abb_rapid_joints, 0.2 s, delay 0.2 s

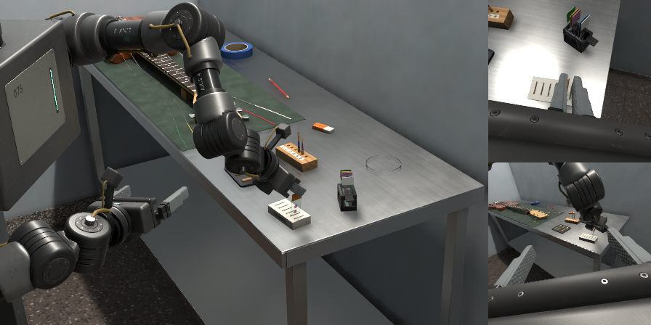R joints 31 67 -31 130 -27 22 -116, 429 -180 258, 20 97 -11, 97 -19 15, 110. L joints 105 -14 -141 79 -77 -2 40, 628 162 93, 42 58 -70, 69 -70 -17, 8. Torso joints 690. Camera 900 -1366 959, -22 86 -46, 97 22 -5
T_ROB_R: MoveAbsJ [30.8,66.6,-31.0,130.1,-27.2,21.7,-116.3], vmax, fine, tool0;
T_ROB_R: g_MoveTo 110.0;
T_ROB_L: MoveAbsJ [105.2,-13.8,-140.6,78.6,-77.1,-1.9,40.0], vmax, fine, tool0;
T_ROB_L: g_MoveTo 8.4;
Set_torso [690.4];

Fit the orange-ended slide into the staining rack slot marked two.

T_ROB_L: MoveAbsJ [105.4,-13.8,-140.5,78.6,-77.2,-1.7,39.9], vmax, fine, tool0;
T_ROB_L: g_MoveTo 0.0;
